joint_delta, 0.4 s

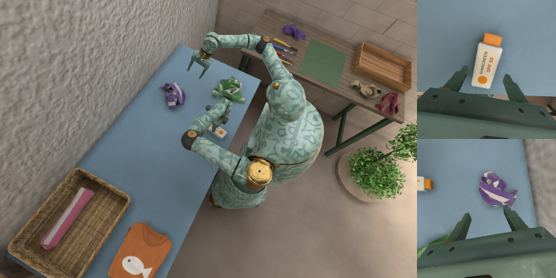R joints 108 51 -95 87 -97 79 -81, 601 -242 220, 23 37 -90, 97 0 25, 72. L joints 94 -1 -102 104 -128 96 65, 343 -69 71, 0 1 -100, -20 -98 -1, 78. Torso joints 275. Base. Camera 251 560 1148, 9 -43 -90, -90 -43 12

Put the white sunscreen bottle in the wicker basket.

L458496466477468466510500 B500500500
